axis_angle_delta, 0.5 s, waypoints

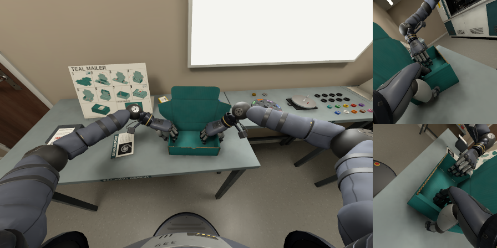R 492 -133 870, 1 -7 -100, -2 100 -7, 61, tips 15 8 124, 21 86 125, 4 83 125, -12 86 121, -27 88 109. L 491 81 883, -16 -30 -94, 6 95 -31, 9, tips 15 -38 121, 20 -61 125, 5 -62 124, -12 -61 121, -27 -62 109. Base. Head 0 48. Camera 125 1 1411, 67 0 -74, 0 -100 0

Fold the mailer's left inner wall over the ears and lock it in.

right position: -0.1 -0.5 -1.4; rotation: -0.94 0.30 0.13 2.3; gripper: 6.3; thumb: 0.0 0.0 0.0; index: 0.1 0.2 0.1; middle: 0.0 0.2 0.0; ring: 0.0 0.1 0.0; little: 0.0 0.0 0.0
left position: -0.5 -0.3 -2.5; rotation: -0.59 0.78 -0.22 6.2; gripper: 0.0; thumb: 0.3 -1.7 -0.7; index: 0.0 1.3 -0.5; middle: 0.0 0.3 -0.1; ring: 0.0 0.3 -0.1; little: 0.0 0.0 0.0
base: 0.0 0.0 0.0
